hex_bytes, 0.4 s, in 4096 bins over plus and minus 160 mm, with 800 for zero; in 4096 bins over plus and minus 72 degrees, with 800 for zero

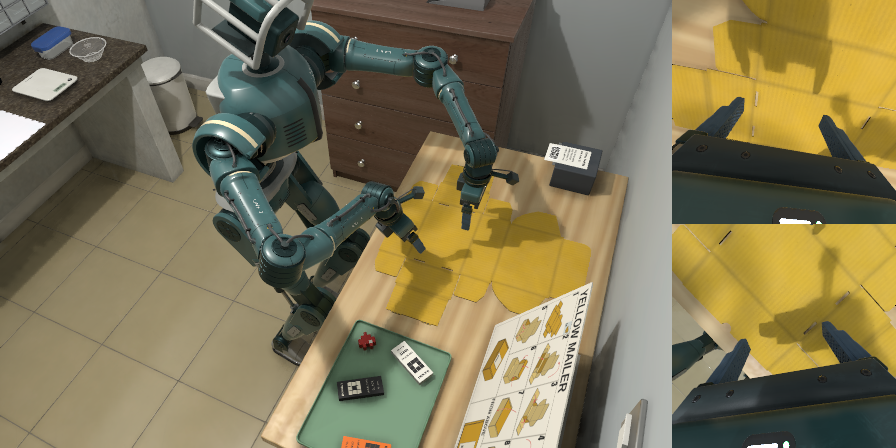R 93 1088 899, 35 92 18, 56 -5 -83, 101. L 272 1083 972, 2 100 5, -43 5 -90, 105. Base. Camera 1153, -6 75 66, 100 8 0

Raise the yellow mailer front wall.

8F160C7E58E781B59E14F8008008008008008000BA800800800
